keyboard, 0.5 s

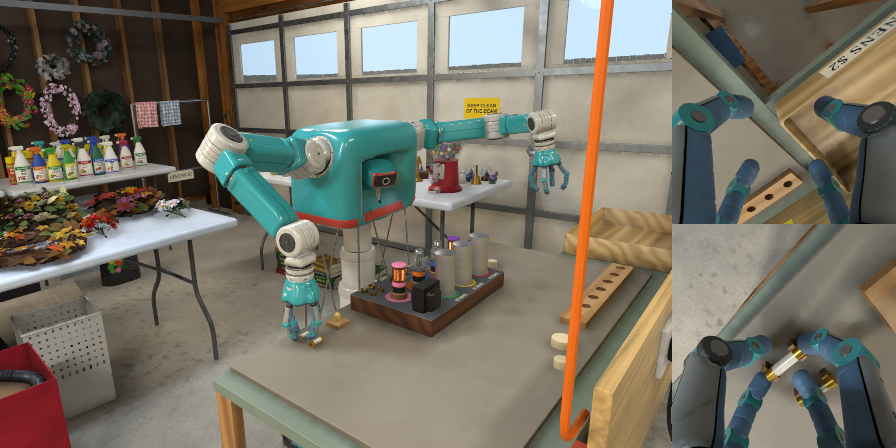R -91 516 983, 0 100 -1, 74 0 -67, 27, tips 0 -22 123, 23 0 125, 0 19 124, -23 0 125. L 675 338 1564, 20 98 2, 55 -13 83, 63, tips 0 38 123, 38 0 123, 0 -38 123, -39 0 123. Base. Camera 546, -1 27 96, 100 4 0

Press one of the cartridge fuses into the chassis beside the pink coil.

R> d4 r13 w3 x1 index -3 0 -2 ring 3 0 -2
